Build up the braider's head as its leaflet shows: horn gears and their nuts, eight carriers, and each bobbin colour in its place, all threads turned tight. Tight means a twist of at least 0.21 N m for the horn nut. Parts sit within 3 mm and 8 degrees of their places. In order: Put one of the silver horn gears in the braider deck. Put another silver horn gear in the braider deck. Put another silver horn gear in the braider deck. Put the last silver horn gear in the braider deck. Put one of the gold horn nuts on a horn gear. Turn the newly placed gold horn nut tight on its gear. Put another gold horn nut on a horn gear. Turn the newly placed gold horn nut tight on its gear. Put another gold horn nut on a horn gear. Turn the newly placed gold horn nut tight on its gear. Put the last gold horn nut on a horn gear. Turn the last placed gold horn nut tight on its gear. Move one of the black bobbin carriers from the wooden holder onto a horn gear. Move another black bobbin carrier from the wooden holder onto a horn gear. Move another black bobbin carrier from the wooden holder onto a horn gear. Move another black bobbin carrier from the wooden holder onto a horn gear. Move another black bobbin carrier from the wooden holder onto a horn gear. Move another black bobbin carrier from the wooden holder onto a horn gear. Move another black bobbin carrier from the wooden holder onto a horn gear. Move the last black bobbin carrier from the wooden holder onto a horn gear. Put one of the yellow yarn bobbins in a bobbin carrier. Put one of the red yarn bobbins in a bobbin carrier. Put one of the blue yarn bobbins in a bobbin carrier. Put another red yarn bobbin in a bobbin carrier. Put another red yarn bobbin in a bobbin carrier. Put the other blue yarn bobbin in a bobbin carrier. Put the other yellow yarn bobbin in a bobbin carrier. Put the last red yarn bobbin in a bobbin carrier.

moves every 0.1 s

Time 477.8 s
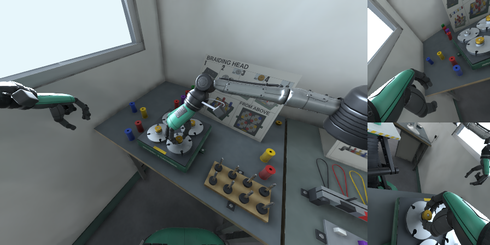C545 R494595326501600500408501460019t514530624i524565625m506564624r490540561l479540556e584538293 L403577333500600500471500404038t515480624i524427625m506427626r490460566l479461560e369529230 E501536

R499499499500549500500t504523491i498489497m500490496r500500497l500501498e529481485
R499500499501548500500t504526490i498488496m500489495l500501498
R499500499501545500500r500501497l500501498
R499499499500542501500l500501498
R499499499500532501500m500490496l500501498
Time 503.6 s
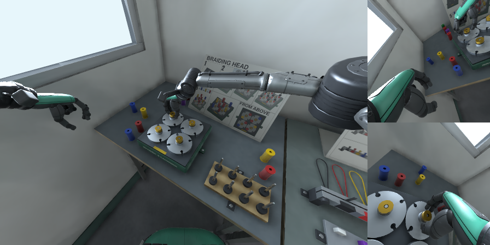C545 R486594362501600500431501572035t515522624i524571626m506572625r490540566l478539559e571528297 L403577333500600500471500404038t515480624i524427625m506427626r490460566l479461560e370529230 E501536

R500500501500457501500
R499499501500456501500
R499500501500456501500
R499500501500455501500
R499500500500455500500
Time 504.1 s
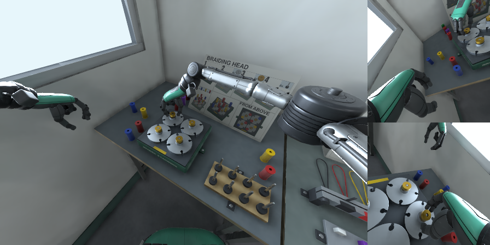C545 R486594362500600500400500505035t515522624i524571626m506572625r490540566l478539559e564541299 L403577333500600500471500404038t515480624i524427625m506427626r490460566l479461560e369529230 E501536

R499500499500466501500
R499500499500483500500
hold
hold
hold
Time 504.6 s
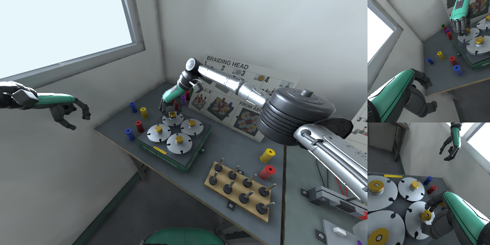C545 R486594362500600500402500482035t515522624i524571626m506572625r490540566l478539559e552542299 L403577333500600500471500404038t515480624i524427625m506427626r490460566l479461560e369529230 E501536

R501499499500500500500t500503500i500496500m500497500
R501498497t500508500i500495500m500491500
Rt500511500i500495500m500490500
Ri500494500m500495500
Rt500497500i500494500m500501500
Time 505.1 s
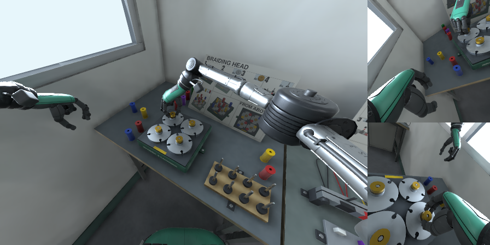C545 R486594361500600500402500482022t515529625i524566626m506565626r490540566l478539559e554542299 L403577333500600500471500404038t515480624i524427625m506427626r490460566l479461560e370529230 E501536

Rt500504499i500497499m500496498
Rt501515495i499493497m499490496r500500498l501501498
R501500500500503500500t502521494i498492497m499488496r500500497
R501500500500519500500t502520493l501501497
R500500500500536500500t502520494i498491498r500500497
R500500499500546500500t502521493i499490497r500500497l500500498e546489495
